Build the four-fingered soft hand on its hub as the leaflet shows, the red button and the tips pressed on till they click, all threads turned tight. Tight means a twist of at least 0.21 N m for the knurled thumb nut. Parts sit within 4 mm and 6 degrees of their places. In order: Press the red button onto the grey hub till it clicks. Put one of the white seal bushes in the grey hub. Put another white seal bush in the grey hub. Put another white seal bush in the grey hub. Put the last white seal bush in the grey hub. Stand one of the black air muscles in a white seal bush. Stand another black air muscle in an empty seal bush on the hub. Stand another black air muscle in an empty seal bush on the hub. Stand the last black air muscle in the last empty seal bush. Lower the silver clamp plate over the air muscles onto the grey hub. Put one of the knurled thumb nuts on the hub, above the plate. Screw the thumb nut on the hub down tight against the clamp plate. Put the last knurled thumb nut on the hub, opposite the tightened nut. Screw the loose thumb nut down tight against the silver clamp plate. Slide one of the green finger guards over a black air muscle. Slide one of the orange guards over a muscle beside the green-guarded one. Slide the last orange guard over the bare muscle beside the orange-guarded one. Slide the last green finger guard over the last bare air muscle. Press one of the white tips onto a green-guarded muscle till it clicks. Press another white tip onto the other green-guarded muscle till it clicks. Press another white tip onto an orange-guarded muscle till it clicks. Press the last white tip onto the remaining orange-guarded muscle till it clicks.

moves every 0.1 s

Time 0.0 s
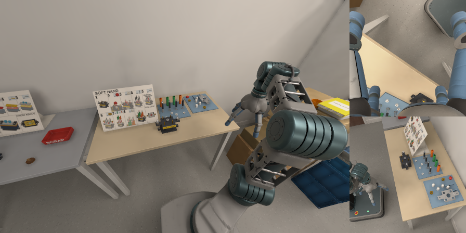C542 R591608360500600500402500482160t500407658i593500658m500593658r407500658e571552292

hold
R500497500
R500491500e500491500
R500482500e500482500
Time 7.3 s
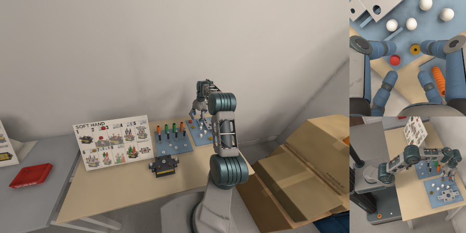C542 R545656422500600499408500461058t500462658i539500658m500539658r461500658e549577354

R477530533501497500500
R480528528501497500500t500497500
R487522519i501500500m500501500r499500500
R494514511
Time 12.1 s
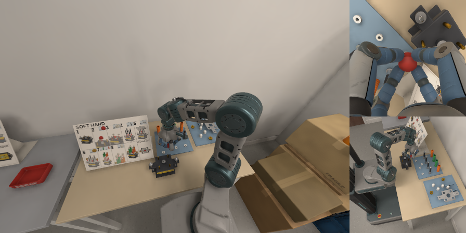C542 R491649348500600501403500474024t500479656i521500657m500522657r478500657e544552308

R479512457499502500500
R482515464499502500500
R488516477
R495513489t500517492m500471483
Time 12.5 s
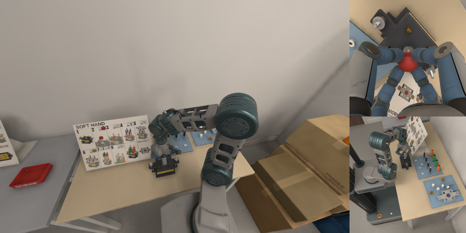C542 R484654333500600501403500477024t500479656i521500657m500522657r478500657e541552307

R499507497499500500500
hold
hold
R501500500
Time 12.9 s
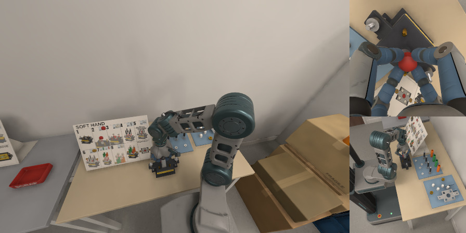C542 R484656332500600500403500477024t500479656i521500657m500522657r478500657e539552308

R501501501
R502504502
R503507504
R502510503
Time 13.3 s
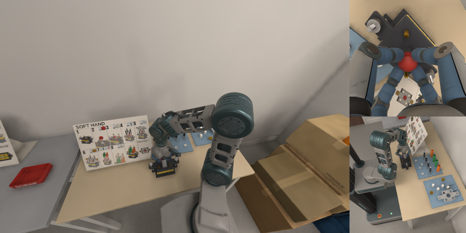C542 R484658333500600500403500477024t500479656i521500657m500522657r478500657e539552308

R501511501
R500510500
R501509500
hold
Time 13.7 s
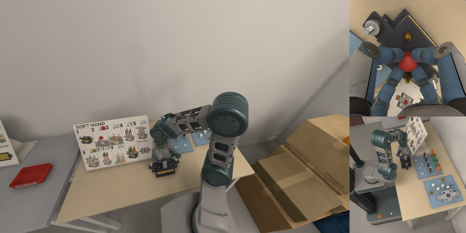C542 R484662333500600500403500477024t500479656i521500657m500522657r478500657e536552309

hold
R501501500
R501498500
R501498500
R501498500
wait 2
R501497500t500509496i485500493m500485492r515500492
Rt500500499i499500500m500501500r499500500
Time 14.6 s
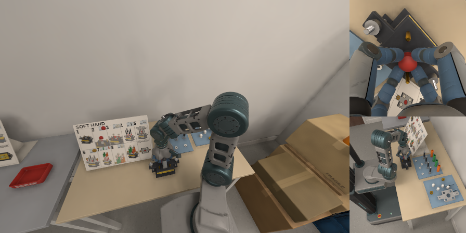C542 R485662333500600500403500477024t500479656i522500657m500522657r478500657e537552309

R501496500t500498500i502500500m500502500r498500500
R501495500t500496500i504500500m500504500r496500500
R500492500t500493501i507500500m500506500r494500500
R500488500i507500500m500506500r494500500
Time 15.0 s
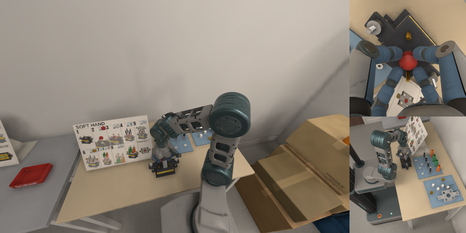C542 R485660333500600500403500477033t500474657i526500657m500527657r474500657e538552308

R500487500i505500500m500504500
R500488500i502500500r498500500
R500492500t500499500
hold
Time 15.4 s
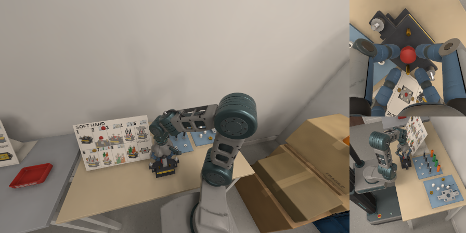C542 R485655333500600500403500477041t500470657i530500657m500530657r470500657e541552307

hold
hold
Rt500497501i505500502m500503501r495500502
Rt500482505i524500505m500518505r476500505
Rt500462505i557500502m500541505r443500502
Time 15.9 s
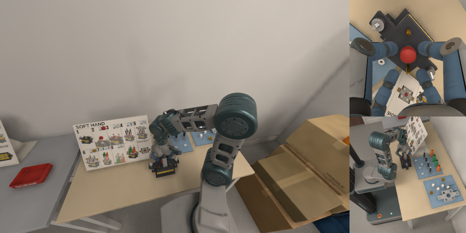C542 R485655333500600500403500477060t500460661i542500661m500539660r458500661e541552307

Rt500449501i579500486m500551501r421500486
Rt500454495i564500482m500548495r436500482
Ri538500483m500530494
Ri517500489r484500490
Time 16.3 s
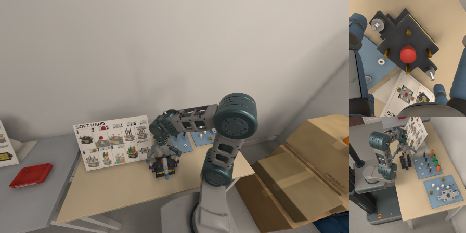C542 R485655333500600500403500477160t500408658i613500647m500590658r387500647e541552307

Ri510500493r490500493
Rt500499500i509500493r492500494
R501499502500501500500t500512500i507500494m500488500r493500494
R504498505500502500500
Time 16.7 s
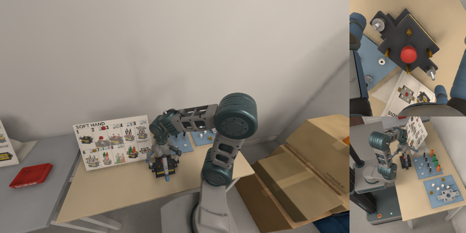C542 R485655334500600500403500478156t500413658i623500639m500587658r378500640e541552307

R508497509500504500500t500511500m500489500
R513495514500505500500t500511499m500490499
R517493519500507500500t500512500m500489500
R521492523500509500500t500511500m500489500
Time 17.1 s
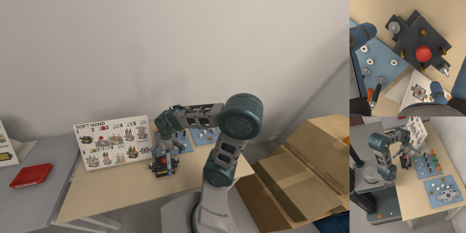C542 R490653339500600500401500484131t500426657i624500638m500576658r376500638e544552307

R523491526500510500500t500512500m500488500
R525491528500510500500t500512500m500489500
R525491529500511500500t500512500m500489500
R526492529501511499500t500512500m500489500
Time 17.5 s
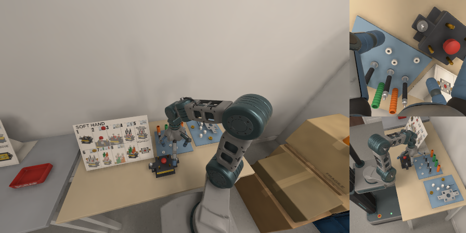C542 R501648353500600500400500502100t500442658i624500638m500561658r376500638e547552307

R526495530501511499500t500512500m500488500e507502507
R526501529500511500500t500512497m500488500e505503510
R525508528500511500500t500512487m500488497
R522514526501510500500t500511480m500488487
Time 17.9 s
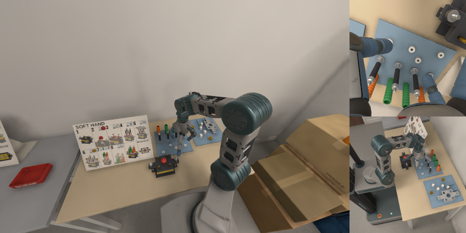C542 R511649363500600499401500516075t500456654i624500638m500549657r376500638e549553311

R520520523501508500500t500513474m500488480
R518527520501507500500t500511481m500487473
R513533515501506500500t500511490m500488480
R508537510500504500500t500505497m500489488
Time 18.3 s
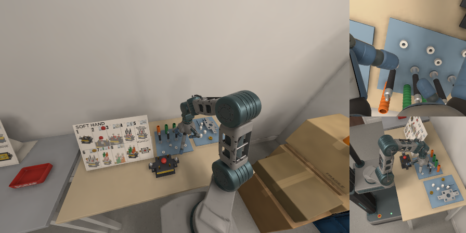C542 R519662372500600500404500527041t500472628i624500638m500532630r376500638e547555319

R506537506500502500500t500501499m500502500
R504536504501501500500t500506497i497500503m500495495r503500503
R502533501501501500500t500502500i500500501m500496499r499500500
R501528500t500504498i498500502m500490493r502500502
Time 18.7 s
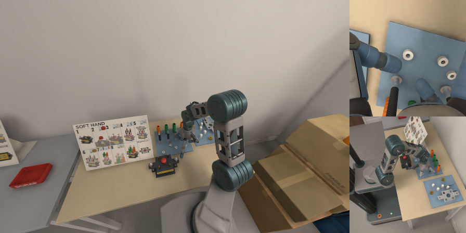C542 R520677374500600499404500529032t500476627i623500639m500527627r377500639e543560328

R500522500t500505496i494500505m500487491r505500504
R500516500t500499501i501500499m500499501r499500499
R500509500r498500498
Rm500506505
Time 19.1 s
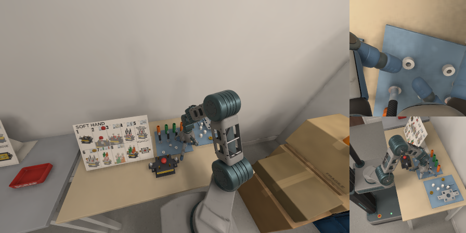C542 R520683374500600500404500529028t500476627i623500639m500523626r377500639e541562332

hold
R500500500
hold
R500503500t500505500m500495500
R499507500500501500500
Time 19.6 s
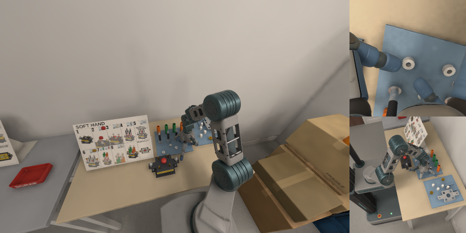C542 R520683374500600500404500529029t500476628i624500638m500524627r376500638e541562333

R499510500t500505500
R499511500t500505500m500495500
R499509500t500505500m500495500
Rt500505500m500495500
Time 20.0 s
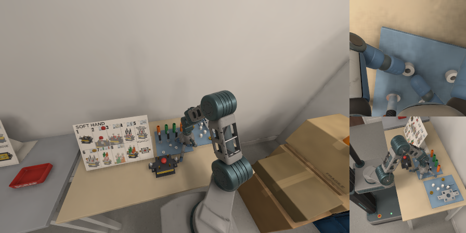C542 R520688374500600500405500530016t500483628i624500638m500518627r376500638e539564335

Rt500505500m500495500
Rt500499500m500495500
Rt500500499m500499499
Rt500501498i496500504m500498497r505500504
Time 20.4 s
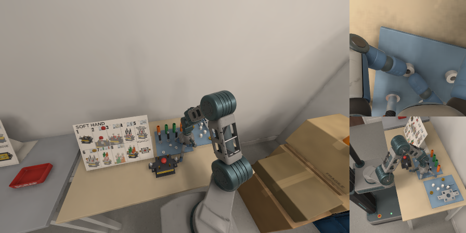C542 R520688374500600500405500530010t500485627i624500638m500514628r376500638e539564335

Ri493500506r507500506
Rt500503499m500498498
Ri493500505r507500505
R500498500i493500505m500497498r507500505
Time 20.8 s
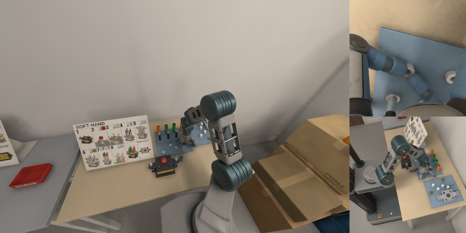C542 R520688374500600500405500530010t500486627i619500643m500515627r381500643e539564335

R500493500i493500505r507500505
R500483499i493500505r507500505
R500470499i493500505r507500505
R499460499i493500505r507500505
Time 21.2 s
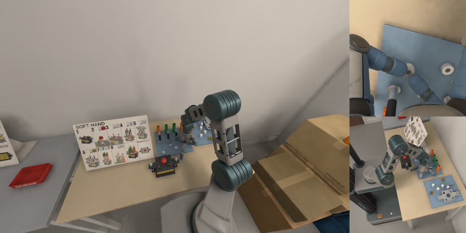C542 R520682374500600500405500530010t500486627i612500648m500515627r388500648e542561331

R498454498t500503498i493500504r507500504
R495451495500499499500i493500504r507500504
R491451491500497499500i494500503r508500504
R484456484499496500500i493500503r507500504
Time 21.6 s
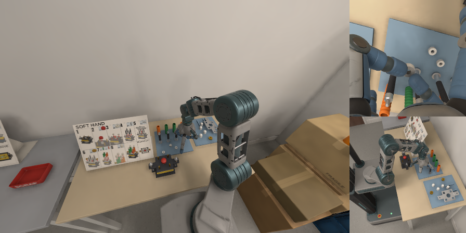C542 R518660372500600501404500528010t500486627i603500653m500515627r398500653e546555318

R477466476499494500500
R470481470499493500500
R466497466499492500500
R466510464499491500500
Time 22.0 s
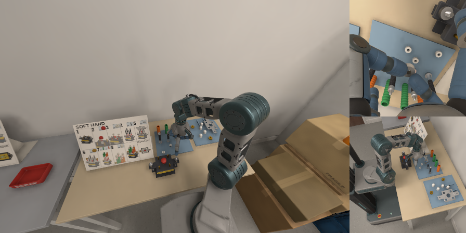C542 R508651362500600501402500521010t500486627i598500655m500515627r402500656e547552310

R467516465499491500500
R469518467499492500500
R472519471500493500500
R480518478500495500500
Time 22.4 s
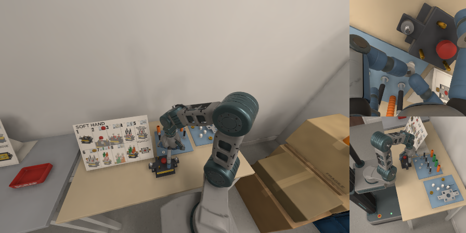C542 R493659346501600501400501507010t500486627i598500655m500515627r402500656e541552310

R489514487
R495509495499499501500
hold
hold
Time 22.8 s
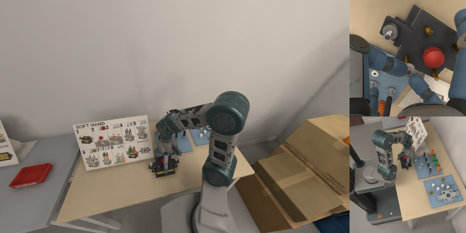C542 R490663342500600500400500505010t500486627i598500655m500515627r402500656e537553311

hold
R501503500
R501505500
R500507500
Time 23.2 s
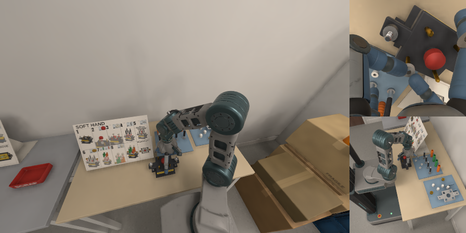C542 R490664342500600500400500505010t500486627i598500655m500515627r402500656e537553311

R500508500
R500511500
R500514500
R500515500
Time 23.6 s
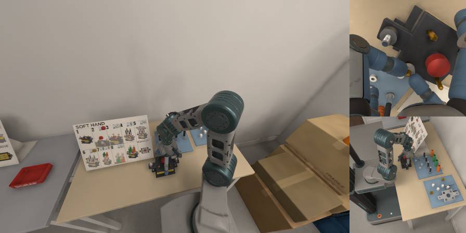C542 R490669342500600500400500505010t500486627i598500655m500515627r402500656e534554313

R500512500e496504506
R501506500
hold
hold
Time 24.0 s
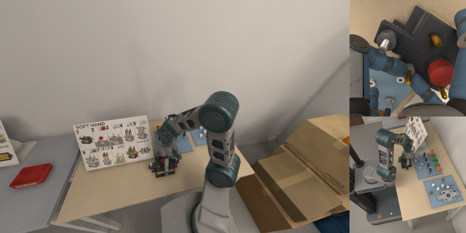C542 R490672342500600500400500505010t500486627i598500655m500515627r402500656e532555315

Rt500501499
R500500500m500499499
Rt500499500m500501500
Rt500497500m500504500
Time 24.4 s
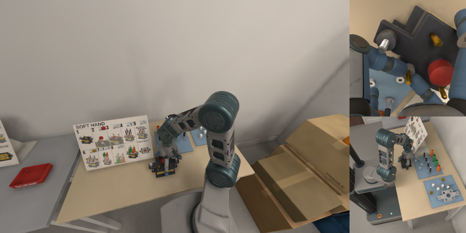C542 R490672342500600500400500505010t500486627i598500655m500515627r402500656e533555315

Rt500494500m500506500
Rt500489500i512500494m500509500r487500493
Ri515500492r485500491
Ri519500489r485500491
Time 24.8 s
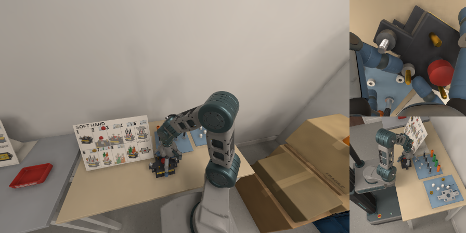C542 R490672342500600500400500505025t500478627i603500653m500522627r397500654e532555315

Ri514500490r487500491
Ri512500491r487500490
R500499500i508500493
R500494500r494500494
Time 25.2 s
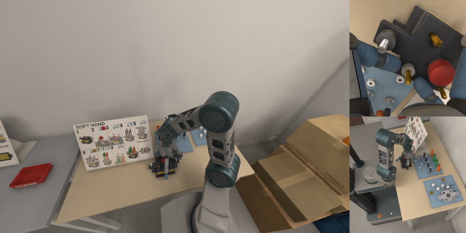C542 R490672342500600500400500505031t500475627i621500641m500525627r379500641e533555315

R500487501
R502476503500498500500
R504466508500496500500
R509464518501492500500
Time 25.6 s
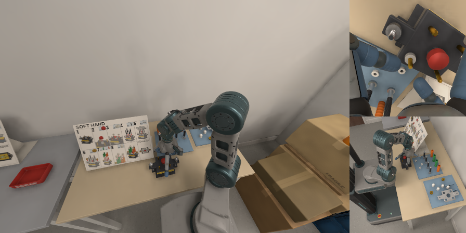C542 R491662344500600500400500502031t500475627i624500638m500525627r377500639e539553311

R513468528501487500500
R517479536501484500500
R519493539501483499500
R517513536502484499500
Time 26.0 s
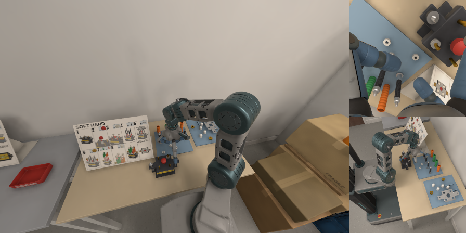C542 R497653358499600501402499480031t500475627i624500638m500525627r376500639e543553312

R514529532502486500500
R511541523502489500500
R508548515502493500500
R504548507501497500500
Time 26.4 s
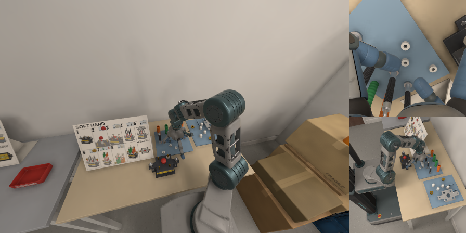C542 R502669368499600502407500464031t500475627i624500638m500525627r376500639e537558323

R501542503501499500500
R500531501
R500519500
R500509499
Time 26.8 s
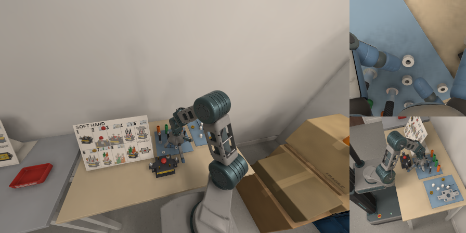C542 R503682369499600503407500463031t500475627i624500638m500525627r376500639e532562330

hold
hold
hold
R500504500500499500500t500505500m500495500
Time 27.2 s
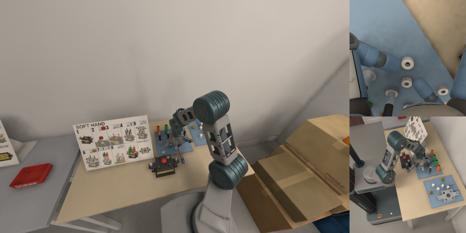C542 R503683369499600503407500463031t500475627i624500638m500525627r376500639e532562330

R500509500
R500511500t500505500m500495500
R500510500t500505500m500495500
R500506500t500505500m500495500
